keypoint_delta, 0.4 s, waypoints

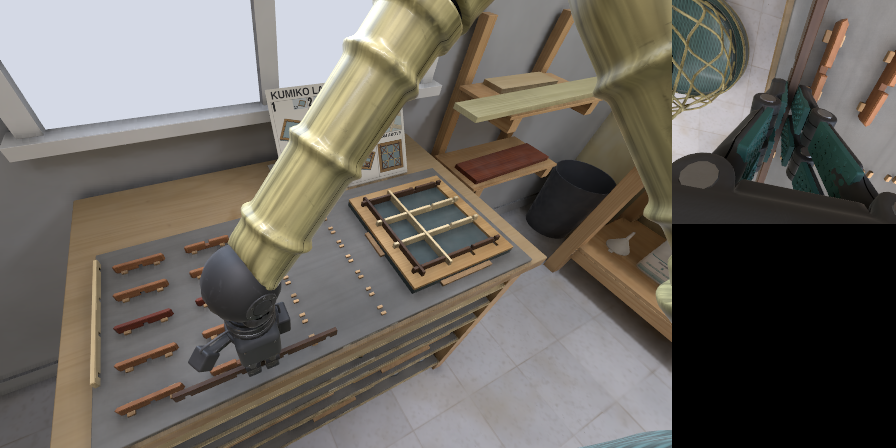R -81 535 197, 0 100 1, -43 -1 90, 7. Base. Camera 621, 6 72 69, 100 -8 0

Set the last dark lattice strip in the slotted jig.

R607480600492499503511500495 B500500500
